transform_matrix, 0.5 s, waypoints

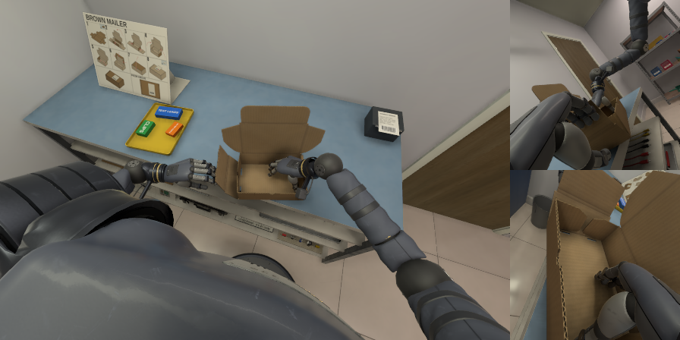R 449 81 816, 1 1 -100, 19 98 1, 96, tips 15 -9 124, 21 102 125, 4 102 125, -12 102 122, -28 102 103. L 299 291 879, 33 -67 -67, -30 60 -74, 48, tips 15 -15 125, 21 -78 126, 4 -77 125, -12 -79 122, -27 -81 109. Base. Head 26 60. Camera 108 29 1465, 45 22 -87, 44 -90 0
right matrix: -0.982 0.186 0.013 0.449 0.186 0.982 0.012 0.081 -0.010 0.014 -1.000 0.816; gripper: 0.096; thumb: 0.015 -0.009 0.124; index: 0.021 0.102 0.125; middle: 0.004 0.102 0.125; ring: -0.012 0.102 0.122; little: -0.028 0.102 0.103
left matrix: -0.898 -0.295 0.326 0.299 -0.440 0.603 -0.666 0.291 0.000 -0.741 -0.671 0.879; gripper: 0.048; thumb: 0.015 -0.015 0.125; index: 0.021 -0.078 0.126; middle: 0.004 -0.077 0.125; ring: -0.012 -0.079 0.122; little: -0.027 -0.081 0.109
base: 0.000 0.000 0.000
head: 0.455 1.047

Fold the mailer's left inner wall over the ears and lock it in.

right matrix: -0.983 0.184 -0.003 0.448 0.184 0.983 -0.019 0.077 -0.001 -0.019 -1.000 0.808; gripper: 0.095; thumb: 0.015 -0.010 0.123; middle: 0.004 0.099 0.126; ring: -0.012 0.103 0.122; little: -0.028 0.102 0.104
left matrix: -0.919 -0.266 0.292 0.333 -0.395 0.617 -0.680 0.231 0.001 -0.740 -0.672 0.899; gripper: 0.049; middle: 0.004 -0.080 0.126
